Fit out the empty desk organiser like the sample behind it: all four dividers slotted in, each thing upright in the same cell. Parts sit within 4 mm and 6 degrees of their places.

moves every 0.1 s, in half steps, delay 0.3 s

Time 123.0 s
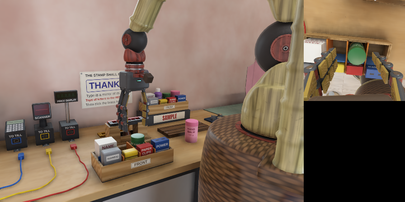C513 R489565431500600499577501564076e539409398

R600500570504476499500
R600498570503478497500
R600498570503478497500
R598498571501476498500
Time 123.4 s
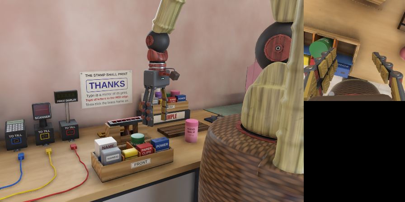C513 R508564445500600499565501576076e548407403

R598500571501478498500
R592498566503482497500
R575500554503488497500
R555500538
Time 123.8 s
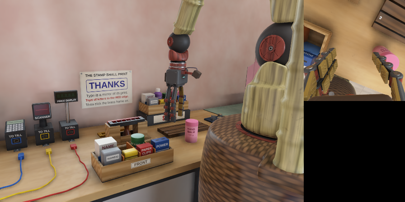C513 R528565458499600499552501585076e557407409

R530500520501498498500
hold
hold
hold
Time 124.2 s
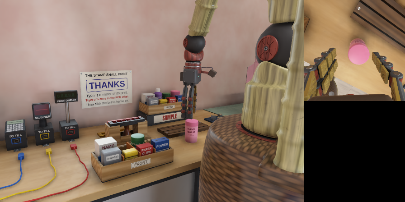C513 R543565469499600500544501590076e563408414

hold
hold
hold
hold
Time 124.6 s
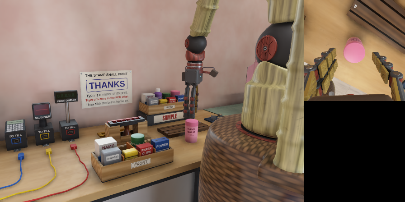C513 R544565470500600500544500590076e563409415

R501512498500500500494
R501526498
R501532498
R500526498
R501522498
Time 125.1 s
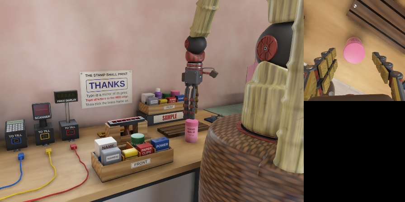C513 R544567470500600500544500590076e563409415

R501520498
R501512498
R500502498
hold
